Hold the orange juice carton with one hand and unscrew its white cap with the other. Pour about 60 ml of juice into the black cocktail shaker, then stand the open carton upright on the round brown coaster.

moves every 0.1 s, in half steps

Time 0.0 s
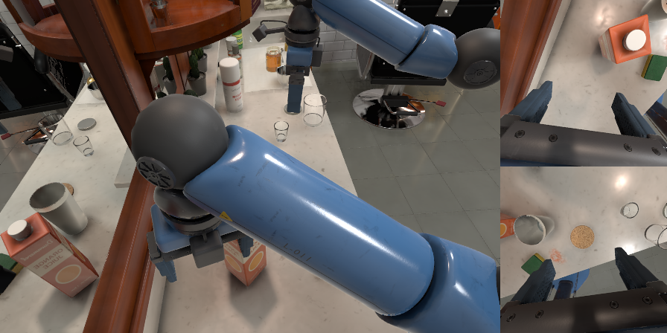C548 R524598393496600499518502598094e596564363 L482596293492600504594506533094e556566262

R500500500500500500462
R500498497 L501500499501504501500
R499498496499500501500 L503502497503508506500
R495496489497498503500 L504508496504516513500
R493494481496496504500 L509512494505528520500
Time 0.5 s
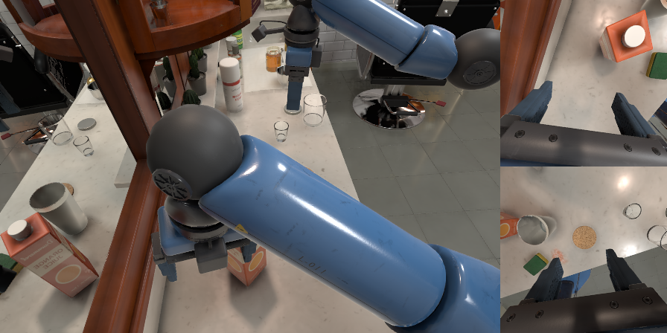C548 R523598391495600497517504598061e596564363 L482597292486599507596512524094e558569261

R491492473494494506500 L514516492505540528500
R486494466491494508500 L520518489504550535500
R482492459491494511500 L526518486501556538500
R480490453490492513500 L531518486495558538500
R475488449487490513500 L536520488491562539500
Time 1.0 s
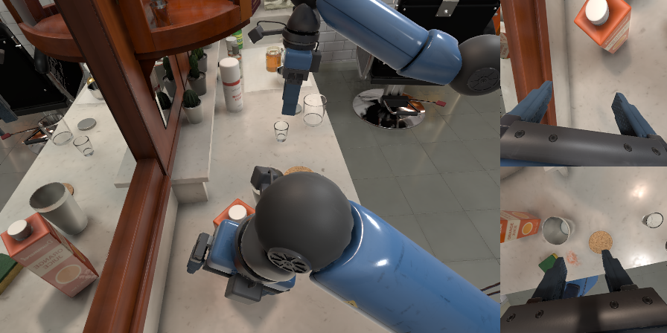C548 R518596381486598488509513599056e597565361 L489602289461590521587544476094e576585253

R473488446486490514500 L538522491485564539500
R474488444487490515500 L538524496481566541500
R474488444488490514500 L540526501478568541500
R474488444487490515500 L539528506472568541500
R474486444488490517500 L538530513468568542500
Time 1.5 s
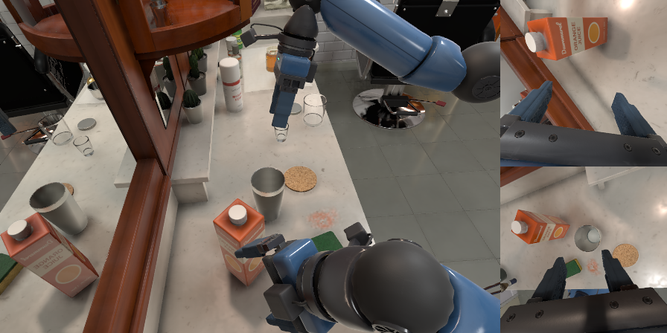C548 R511593365474593475497525597056e596567357 L500609290446577534533557425094e598595244

R475486446488492517500 L535534522467568543500
R477488447490492515500 L529536530465568545500
R478490452490492513500 L523536539464568546500
R480490459491492511500 L518536547461568546500
R484492469493494510500 L509534550464562543500
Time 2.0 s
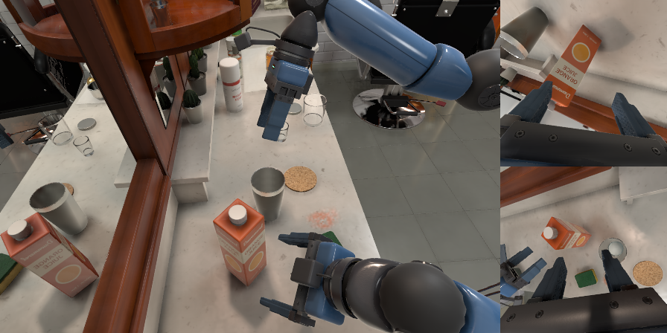C548 R505589352465587465487533594056e597568353 L506619300441566546459525412094e611598240

R488494476494496508500 L502530551468554539500
R490494481496498507500 L499522542477540531500
R495496489497498506500 L498514530484526521500
R499498493 L498506516491514511500
hold
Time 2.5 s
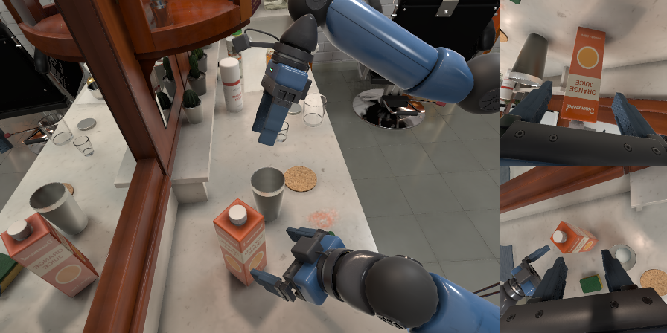C548 R503589349462584462483534592056e597569352 L506624308441562552434500425094e611598240

hold
hold
hold
L494506506500500500489
L484514512
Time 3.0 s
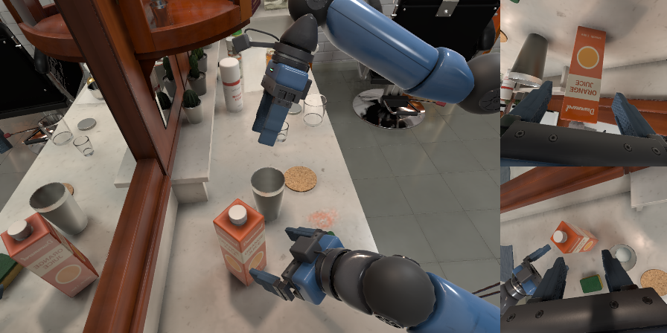C548 R503589349462584462483534592056e597569352 L505625309441562552434500425094e610598241

L471528525
L458540535
L453546540
L455546540
L465538533
